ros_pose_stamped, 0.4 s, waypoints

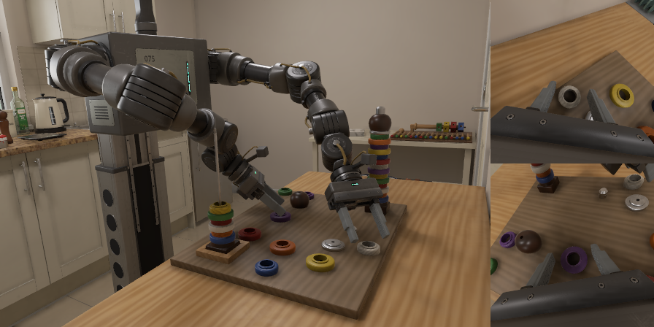R 489 34 57, 59 42 -70, 58 -82 0, 70. L 746 -21 57, 55 -46 -69, -64 -77 0, 60. Camera 989 -715 379, -61 76 -22, 78 62 -5
right_pose: {position: {x: 0.4887, y: 0.0343, z: 0.0567}, orientation: {x: -0.878, y: -0.278, z: -0.372, w: 0.119}}
right_gripper: {position: 0.0696}
left_pose: {position: {x: 0.7457, y: -0.0205, z: 0.0570}, orientation: {x: 0.865, y: -0.314, z: 0.368, w: 0.133}}
left_gripper: {position: 0.0601}

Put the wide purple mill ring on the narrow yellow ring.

right_pose: {position: {x: 0.4874, y: 0.0350, z: 0.0375}, orientation: {x: -0.876, y: -0.284, z: -0.370, w: 0.120}}
left_pose: {position: {x: 0.7456, y: -0.0205, z: 0.0570}, orientation: {x: 0.865, y: -0.314, z: 0.368, w: 0.133}}
